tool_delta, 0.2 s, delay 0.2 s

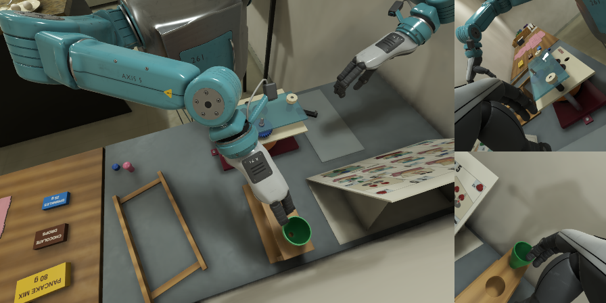R 53 391 129, 15 99 7, 42 1 -91, 70, tips 15 4 124, 24 89 125, 6 89 125. L 285 401 403, -15 99 -8, 88 17 44, 46, tips 15 -16 124, 24 -77 126, 6 -77 125. Base. Camera 603, -7 87 49, 100 8 0

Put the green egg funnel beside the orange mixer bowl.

R502568500496505516501t500500500i500500500m500500500 L500500500500500500501t500500500i500500500m500500500 B500500500
